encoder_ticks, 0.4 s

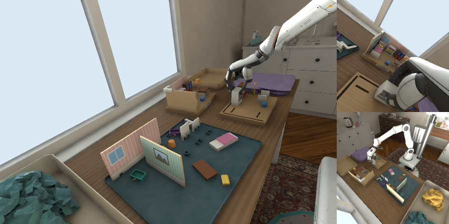R joints 46 13 108 40 42 -90, 560 -343 103, 10 -2 -100, 99 -5 10, 27, tips 21 41 176, 33 89 178, 9 90 177, -14 61 79, -31 60 72. Torso joints 357. Base. Camera 267 529 486, 60 -65 -47, -78 -61 -14
2570,2197,3277,2503,2521,1021,27,21,41,176,33,89,178,9,90,177,-14,61,79,-31,60,72,357,0,0,2048

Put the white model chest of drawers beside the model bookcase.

2570,2201,3281,2513,2515,1012,13,23,54,173,33,81,176,9,84,176,-14,62,79,-31,60,72,357,0,0,2048
